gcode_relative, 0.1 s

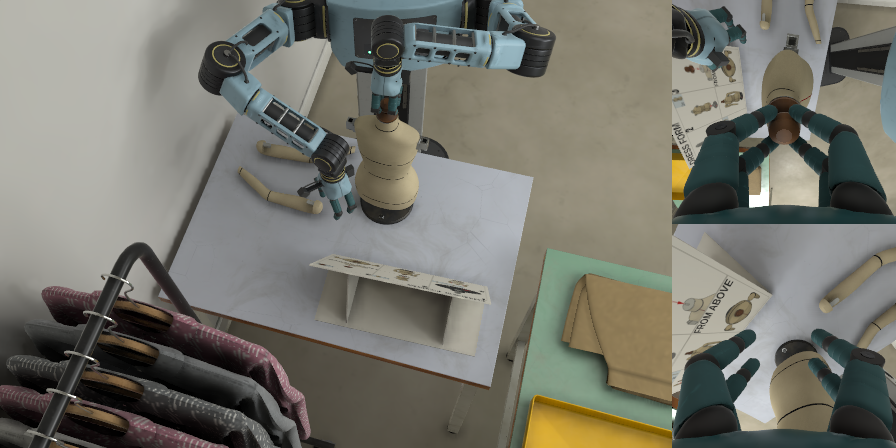R 454 -151 961, 0 0 -100, -88 -48 1, 57, tips 18 -37 131, 19 36 131, -19 36 131, -19 -37 131. L 335 -22 1191, 0 0 -100, -97 22 0, 11, tips 20 13 130, 19 -15 130, -19 -12 130, -19 12 130. Base. Camera 1323 -46 2531, -46 -6 -89, -1 100 -6

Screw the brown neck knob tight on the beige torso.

T1 G91 G1 X0.0 Y0.0 Z0.0 A0.0 B0.0 C0.0 S57.1
T2 G91 G1 X0.0 Y0.0 Z0.0 A0.0 B0.0 C-10.7 S0.5
T2 M100 (index) 0.0 1.0 -1.0
